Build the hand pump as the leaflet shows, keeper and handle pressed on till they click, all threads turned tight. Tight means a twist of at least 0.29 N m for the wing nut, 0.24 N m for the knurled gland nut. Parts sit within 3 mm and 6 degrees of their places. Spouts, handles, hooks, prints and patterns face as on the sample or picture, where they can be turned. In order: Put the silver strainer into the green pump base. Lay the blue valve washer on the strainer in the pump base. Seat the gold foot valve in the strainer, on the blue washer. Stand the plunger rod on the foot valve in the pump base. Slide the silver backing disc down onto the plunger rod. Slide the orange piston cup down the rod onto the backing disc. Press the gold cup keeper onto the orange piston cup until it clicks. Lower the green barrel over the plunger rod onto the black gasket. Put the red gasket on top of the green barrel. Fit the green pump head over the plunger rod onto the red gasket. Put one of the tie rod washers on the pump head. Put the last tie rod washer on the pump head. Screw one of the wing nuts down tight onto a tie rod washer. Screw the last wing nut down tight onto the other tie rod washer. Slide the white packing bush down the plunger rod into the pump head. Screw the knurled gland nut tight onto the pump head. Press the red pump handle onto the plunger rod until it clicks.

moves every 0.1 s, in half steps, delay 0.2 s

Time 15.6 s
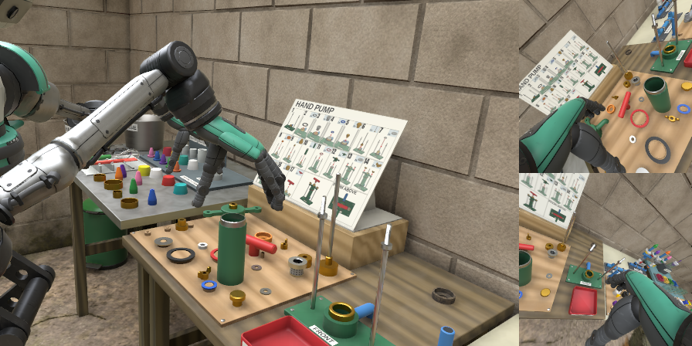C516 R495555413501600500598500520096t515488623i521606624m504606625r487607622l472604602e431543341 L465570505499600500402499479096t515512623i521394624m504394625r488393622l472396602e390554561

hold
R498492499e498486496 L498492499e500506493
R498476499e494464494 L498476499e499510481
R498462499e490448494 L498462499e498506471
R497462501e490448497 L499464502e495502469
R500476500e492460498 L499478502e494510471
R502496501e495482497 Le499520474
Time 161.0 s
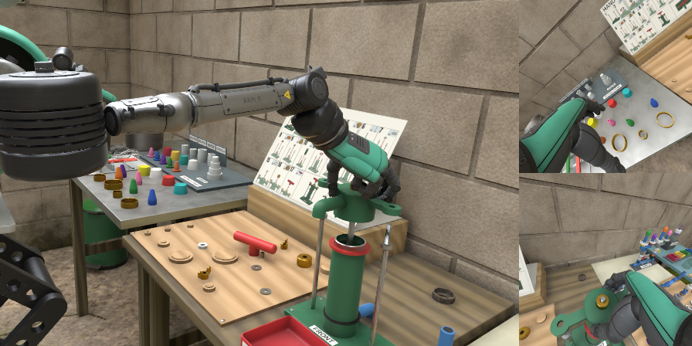C516 R545555429508589545599499484061t515508624i524585625m506584625r490542557l478541552e452518354 L390563575500600500419500441096t515512623i521394624m504394625r488393622l472396602e299558547

hold
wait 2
R500498500
R500500500498500499500
R500506500
R500512500
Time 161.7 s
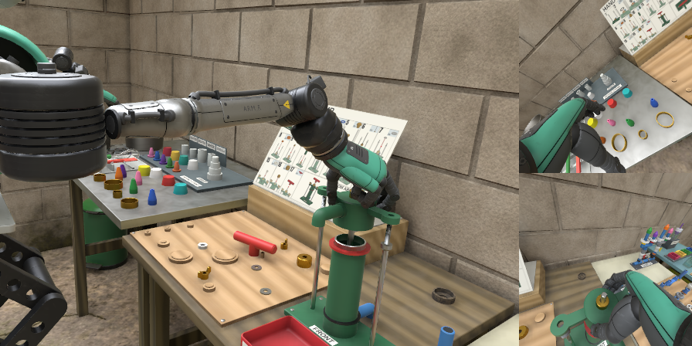C516 R545558429508589545599499484061t515508624i524585625m506584625r490542557l478541552e452518354 L390563575500600500419500441096t515512623i521394624m504394625r488393622l472396602e299558547

R500516500
R498520499
R498524499
R500526500t506549485i497473495m501477494r500501499l500501499
R500524500
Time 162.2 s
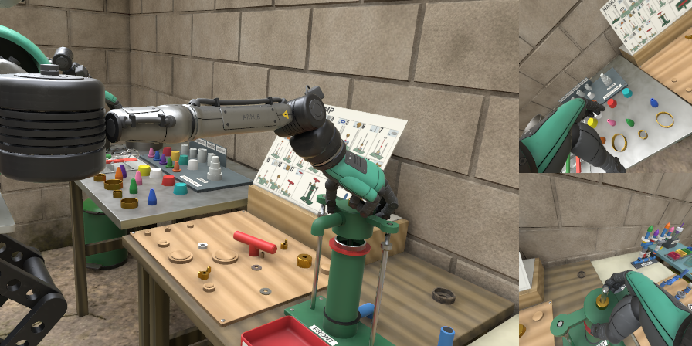C516 R545563429508589544599498484061t515508624i524585625m506584625r490542557l478541552e452518354 L390563575500600500419500441096t515512623i521394624m504394625r488393622l472396602e299558547

R500520500
hold
R500502500
hold
hold
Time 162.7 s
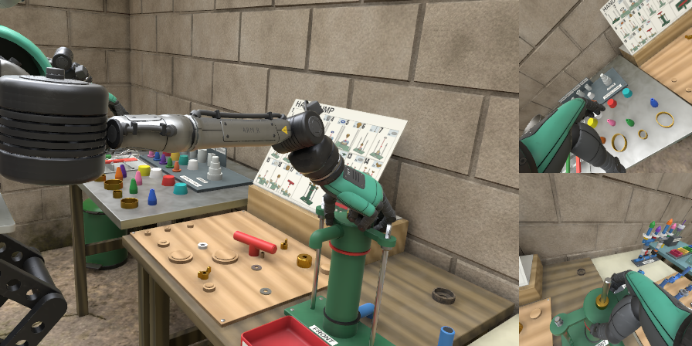C516 R545568429508589544599498484061t516508624i523585625m507584625r490543556l478542551e452519354 L390563575500600500419500441096t515512623i521394624m504394625r488393622l472396602e299558547

Rt503538492i498479497m500482496
Rt501513499i499493500m500494499
Rt500499500i500501500m500501500
Rt500499500
Rt500499500i500502500m500502500
Rt501499500i500502500m500502500
Rt501496499i500506500m500506500r500499501l500499501
Rt500493499i500508500m500509500r500499502l500500503
Rt499497500i500505500m500505500r500498506l500499504
Rt499500501i501500500m500501500r500499504l501498506
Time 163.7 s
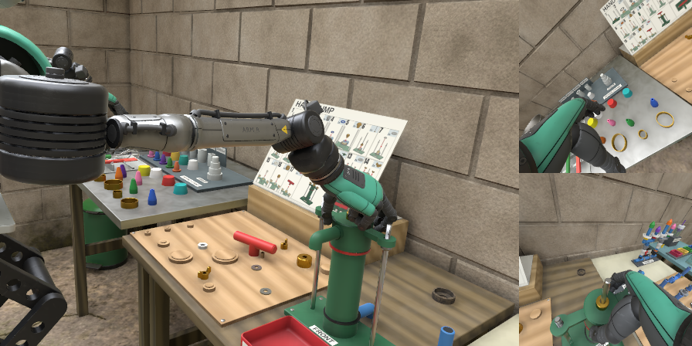C516 R545568429509589544599498484070t516503624i523589625m506588625r490543556l478542551e452519354 L390563575500600500419500441096t515512623i521394624m504394625r488393622l472396602e299558547

R500496500t499503501i501497500m500498500r500498504
R500478500m500498500r500498503l500500502
R500454500r500499503l500500502
R497434501497500501500t500501500
R495426504r500501502
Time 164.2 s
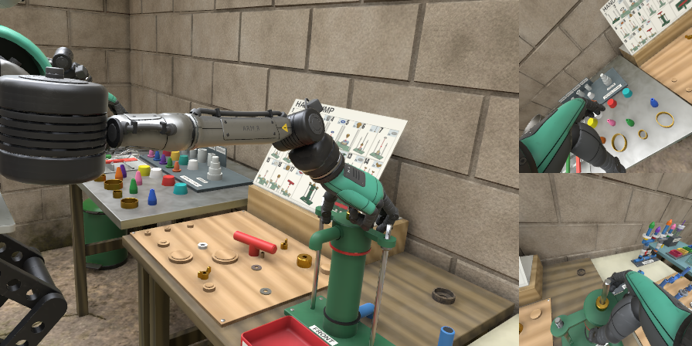C516 R545566429508589544599498484075t515501624i524592625m506592625r490539563l478540558e452519354 L390563575500600500419500441096t515512623i521394624m504394625r488393622l472396602e299558547

R491436508497500501500
R491456508495500501500l501499501
R494478506r500500501
hold
hold
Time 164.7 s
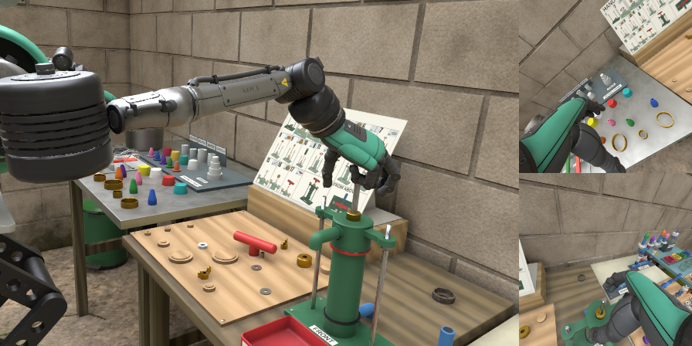C516 R543550430508591542599499484074t515502624i524592625m506592625r490540565l478539559e453518355 L390563575500600500419500441096t515512623i521394624m504394625r488393622l472396602e299558547

hold
Ri499501500m500499500
Rt500496500i497504500m499488499
Rt500491500i495509500m498468484
Rt500488499i493511499m499456461
Rt500490498i494509498m501469455
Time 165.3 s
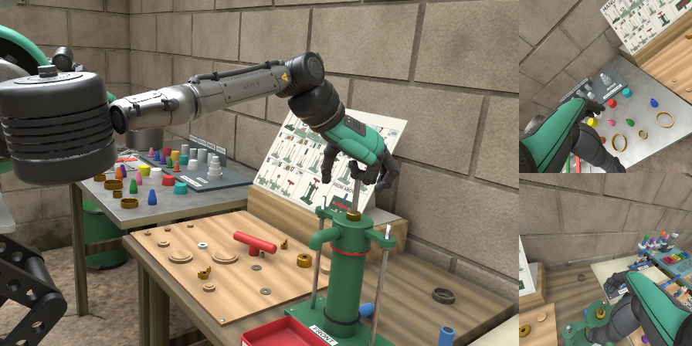C516 R543549430508591541599499484074t515500625i522595625m506583624r490540566l479539560e453519355 L390563575500600500419500441096t515512623i521394624m504394625r488393622l472396602e299558547

Rm501487469
hold
Rm501499496
hold
R496496502t500509502i500490502m500500499
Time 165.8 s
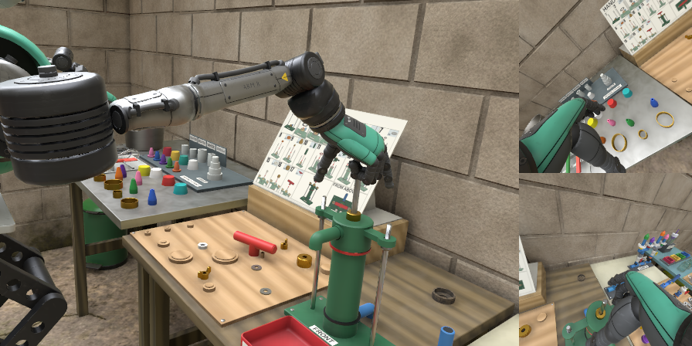C516 R543549430508591541599499484072t515488623i515606623m506544575r490540566l479539560e453519355 L390563575500600500419500441096t515512623i521394624m504394625r488393622l472396602e299558547

R487484511t500515502i500485502
R477472524t500515499i500484496
R462470545t500512494i500488491
R449478560t501511487i501488484
R438498568497500501500t501510485i501489487
R431522567492500502500t501509488i501490492
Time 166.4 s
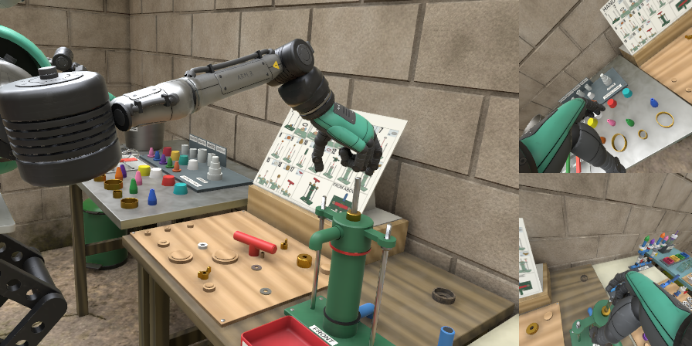C516 R538544435508591541599499484044t515506622i515586620m506544574r490540566l479539560e454519356 L390563575500600500419500441096t515512623i521394624m504394625r488393622l472396602e299558547

R430544561489500503500t500505494i500497498e520520521
R434558554486500504500t500503498i500497500e520518521
R442570547484500504500t500504500i500499500
R451580541484498504500t500507499i501493498m500500499r500501499l500500499
R466592531484498504500t500502500i500499500m500499500r500501500
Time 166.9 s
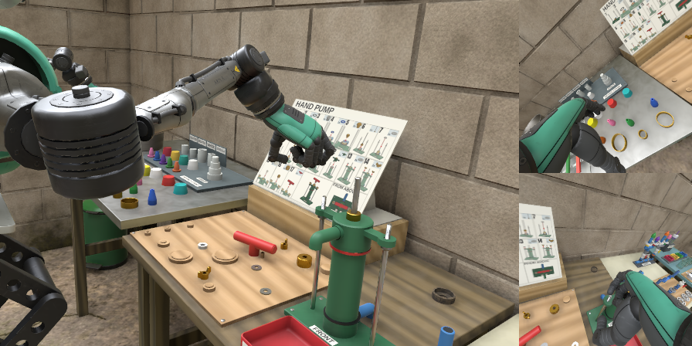C516 R520552452507594534599499483025t516518607i516573608m506544574r490540566l479539560e459524362 L390563575500600500419500441096t515512623i521394624m504394625r488393622l472396602e299558547

R480598518482500503500t501502499i501496499m500500499
R490602510481500505500t501509498i501491497m500500497r500500498l500501498
R493604508482500503500t501500500i500501500m500501500r500499500l500500501
R496604507482500503500t500498501i499505502m500500501r500500501l500500501
R500604504483502502500m500500502
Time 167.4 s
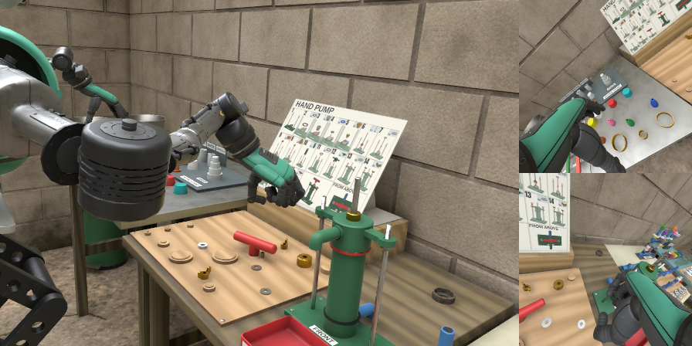C516 R512577459503598518599500484015t517525606i518566606m506544573r490541565l479539559e464534371 L390563575500600500419500441096t515512623i521394624m504394625r488393622l472396602e299558547

R501604503485502503500
R499600502487500502500t500499500i500501500e504534530
R499590502490500501500e503528527
R500576500493500500500
R500558500495500501500
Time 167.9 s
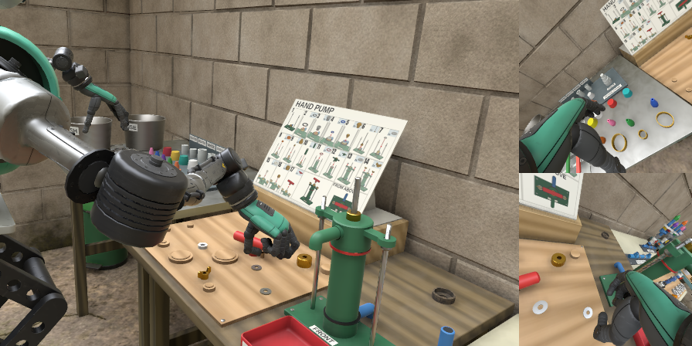C516 R512606460500600503599500484019t517523606i517571608m506544574r490540566l478539560e466545379 L390563575500600500419500441096t515512623i521394624m504394625r488393622l472396602e299558547

R500538500
R499518502
hold
hold
hold
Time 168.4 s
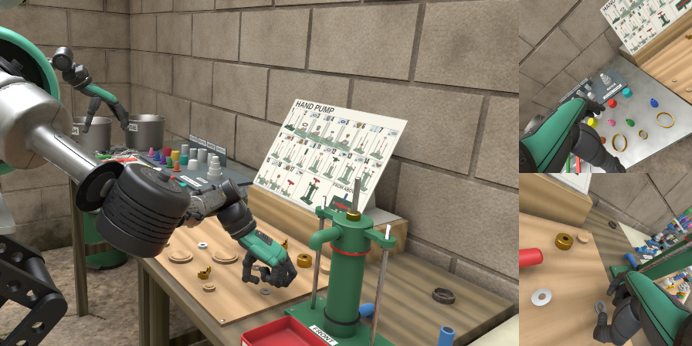C516 R511620460499600499599501484020t517523606i517571608m506544574r490540566l478539560e466550384 L390563575500600500419500441096t515512623i521394624m504394625r488393622l472396602e299558547

R499508497
R499516497
R500518500
R500514500
hold
hold
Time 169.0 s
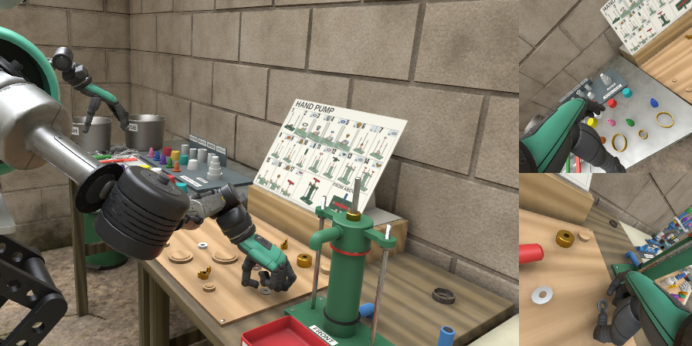C516 R512623459499600499599500483020t517523606i517571608m506544574r490540566l478539560e465551384 L390563575500600500419500441096t515512623i521394624m504394625r488393622l472396602e299558547

R500500500
hold
Rt500503500i500497500
Rt501505500i501495500
Ri501495500
Rt500503500i500495500
Ri500495500
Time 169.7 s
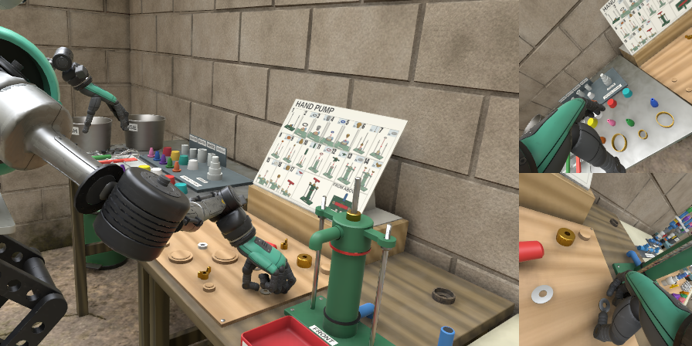C516 R512624459499600499599500483016t517525606i517569608m506544574r490540566l478539560e465551384 L390563575500600500419500441096t515512623i521394624m504394625r488393622l472396602e299558547

Rt500501500i500495500
Rt500502500i500495500
Rt500499500i500499500
Rt500502498i501498498m500500499r500500498l501500499
R500502500i501497498m500500497r500500497l501500497
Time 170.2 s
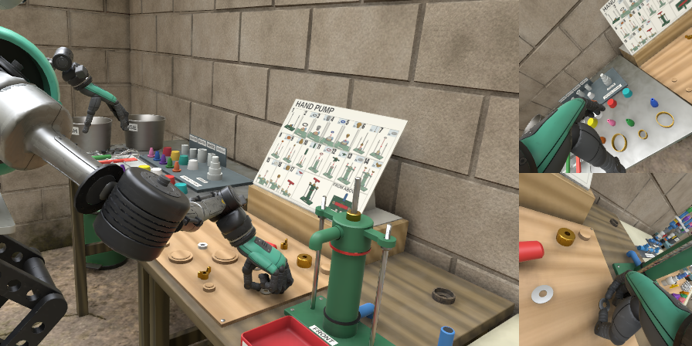C516 R512624459499600499599500483010t517528607i518563608m506544574r490540566l478539560e465551384 L390563575500600500419500441096t515512623i521394624m504394625r488393622l472396602e299558547

R500502500t500504499r500500497
R498502499t500503499i500496499m500500497r500500497l500500497
Rm500500497r500500497
R500504500m500500497r500500497l500501498
Rm500500497r500501498l500501498
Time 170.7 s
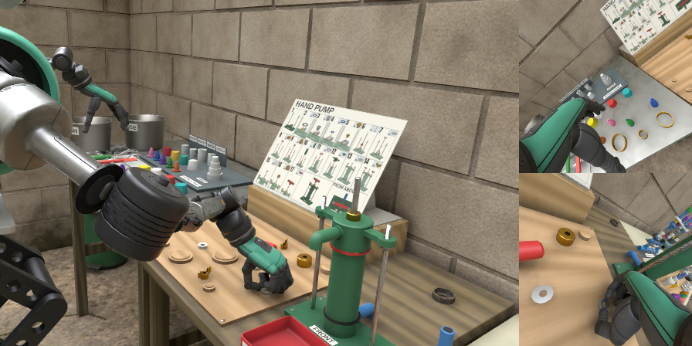C516 R511624459500600499599500484009t518529607i518563608m506544571r490540563l479539557e465551384 L390563575500600500419500441096t515512623i521394624m504394625r488393622l472396602e299558547

R500502500
hold
hold
R500494500
R500484500
R500474500
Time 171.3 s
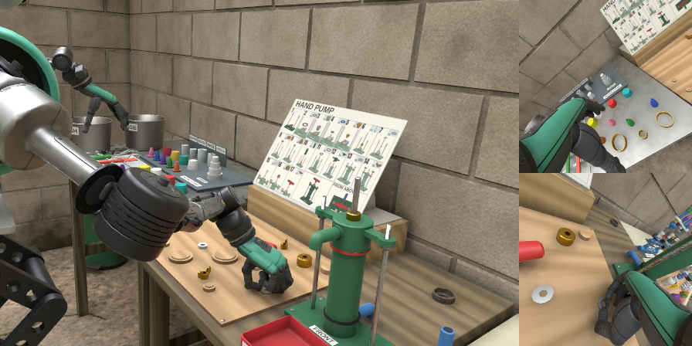C516 R511624459500600499599500483009t518529607i518563608m506544567r490541560l479540554e465551384 L390563575500600500419500441096t515512623i521394624m504394625r488393622l472396602e299558547

R501470498
R500458496
R500442496
R499422490
R499408481
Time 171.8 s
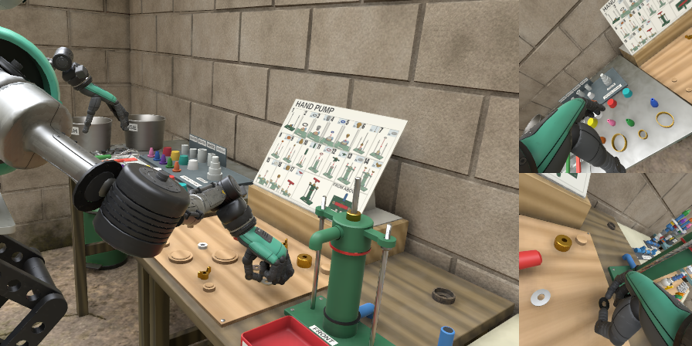C516 R511617459500600499599500483009t518529606i518563608m506544567r490541560l479540554e466549382 L390563575500600500419500441096t515512623i521394624m504394625r488393622l472396602e299558547

R498402476500502500500e501456470
R496400475e500454472
R499400474498502499500
R500402472t499502499i501495498r500501499
R506402473499502502500
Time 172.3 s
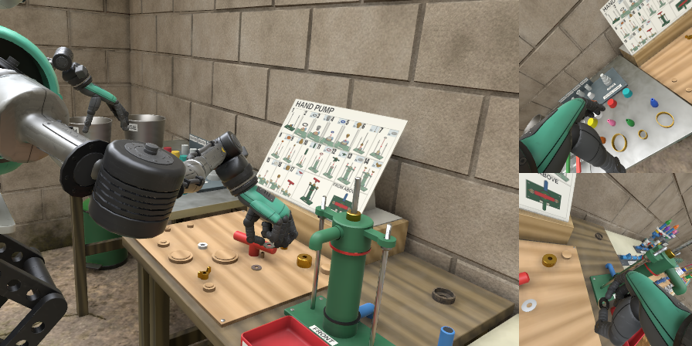C516 R511592454500600499598500482009t518529606i518563608m506544567r490541560l479540554e466539375 L390563575500600500419500441096t515512623i521394624m504394625r488393622l472396602e299558547

R513402473
R526406476500502500500
R541412477
R562428485
R578450490
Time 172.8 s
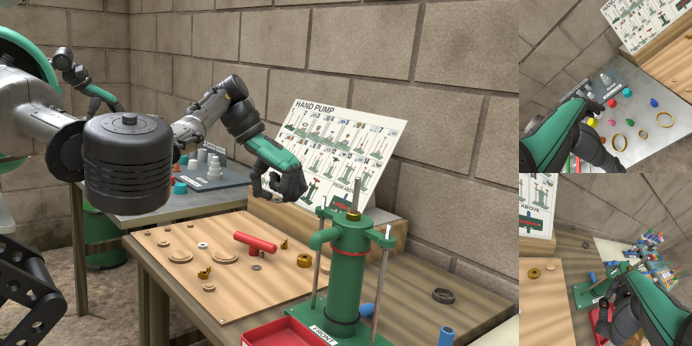C516 R514566447500600499598500481008t518529607i518563608m506544567r490542559l479540554e465530371 L390563575500600500419500441096t515512623i521394624m504394625r488393622l472396602e299558547

R579486495500502500500
R567518500e512504523
R543534502e506504513
R518530501
R503520502
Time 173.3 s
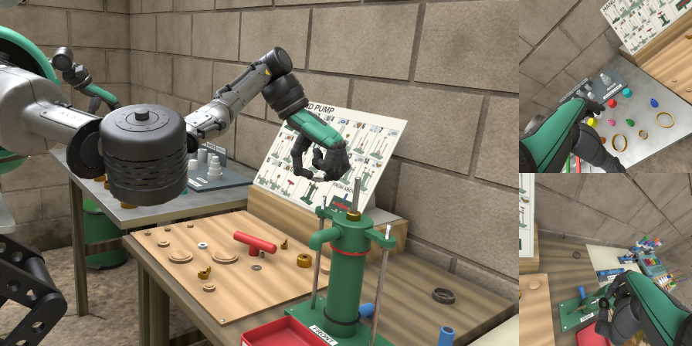C516 R532557444499600499598501480008t518529607i518563608m506544567r490542559l479540554e469530377 L390563575500600500419500441096t515512623i521394624m504394625r488393622l472396602e299558547

hold
hold
hold
hold
R499506497
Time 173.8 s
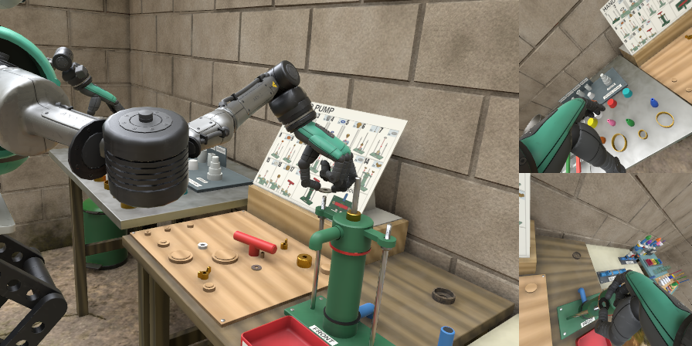C516 R535561445500600499598500480008t518529607i518563608m506544567r490542559l479540554e469530377 L390563575500600500419500441096t515512623i521394624m504394625r488393622l472396602e299558547

R499510495
R499508495
R499506497
R500510500
R500514500
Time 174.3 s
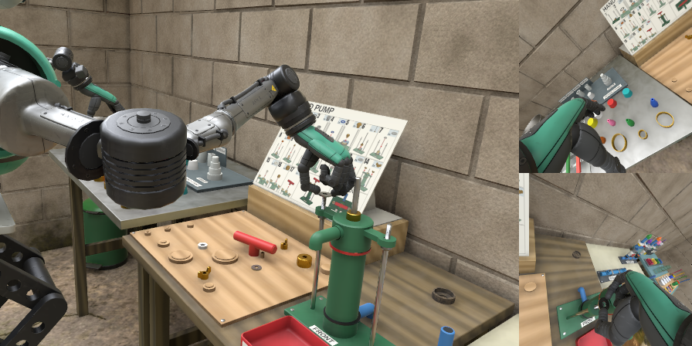C516 R534563444500600499598500480008t518529607i518563608m506544567r490542559l479540554e468531376 L390563575500600500419500441096t515512623i521394624m504394625r488393622l472396602e299558547

R500516500
R500518500
R500518500
R500516500
R500510500
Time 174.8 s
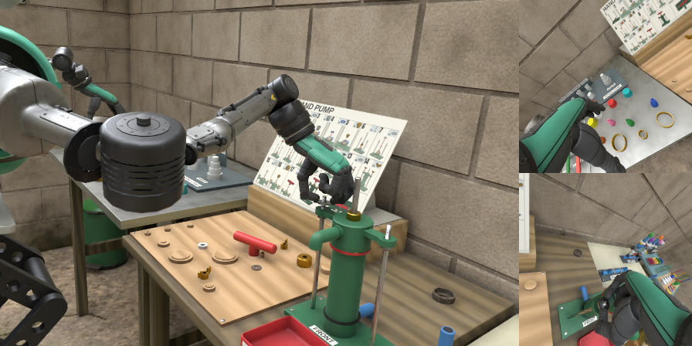C516 R534567444500600499598500480008t518529607i518563608m506544567r490542559l479540554e468532376 L390563575500600500419500441096t515512623i521394624m504394625r488393622l472396602e299558547

hold
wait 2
Rt499501499i500498499
Rt501500500i500499500
Rt500499500i500501500
Rt500498500i500502500
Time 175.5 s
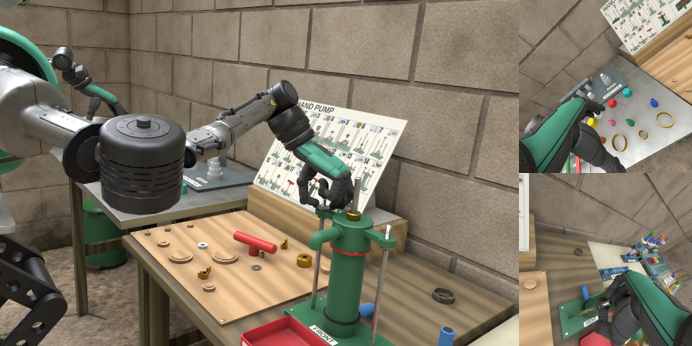C516 R535569444500600499598500480008t518529607i518563608m506544567r490542559l479540554e468532376 L390563575500600500419500441096t515512623i521394624m504394625r488393622l472396602e299558547

Rt500497500i500504500
Rt499495500i499507499m500500504r500500502l500500502
Rm500500505l500500503
Rm500500505l500500503
Rm500500504r500500502
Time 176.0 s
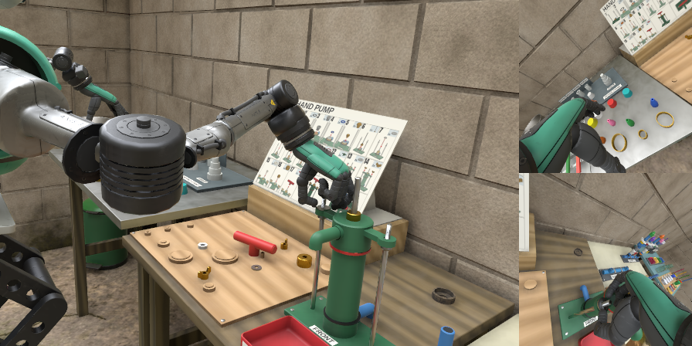C516 R535569444500600499598500480014t518526607i517567608m506543568r490542559l478540554e468532376 L390563575500600500419500441096t515512623i521394624m504394625r488393622l472396602e299558547

Rl500500502
R498490503r499500502
R495474509r499500502
R483468529t500499499i500501500
R470474556l501499501
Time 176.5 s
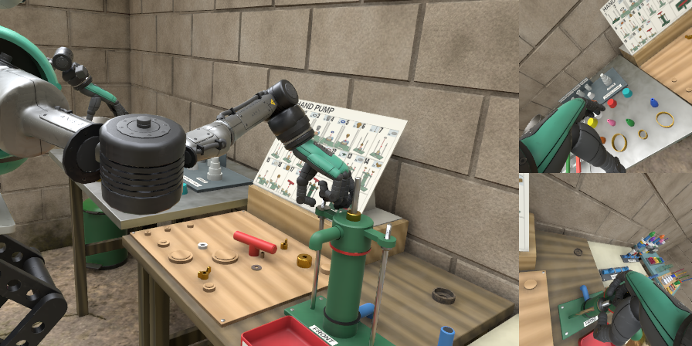C516 R534568444500600499598500480018t517523607i517570607m506543574r490542563l478540558e468532376 L390563575500600500419500441096t515512623i521394624m504394625r488393622l472396602e299558547

R457496574r500499501
R451524580
R452550574e511522545
R456568564500498500500r500499501
R459578555500496500500
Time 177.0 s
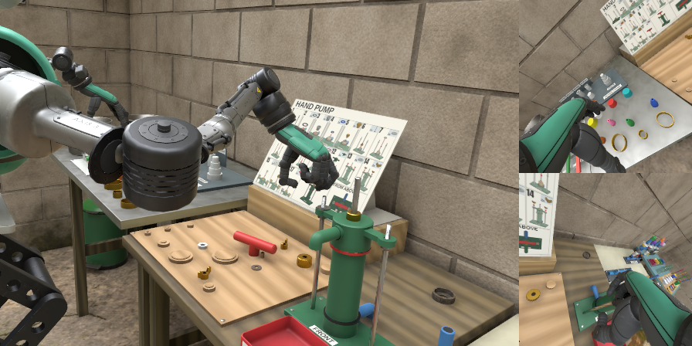C516 R526566459500600499598500480020t517522606i517571607m506543574r490541565l479539559e472535386 L390563575500600500419500441096t515512623i521394624m504394625r488393622l472396602e299558547

R460588549500492500500
R466592543500490500500
R470594540500490500500
R472594537502490501500e491532523
R473594535502490501500e491532523
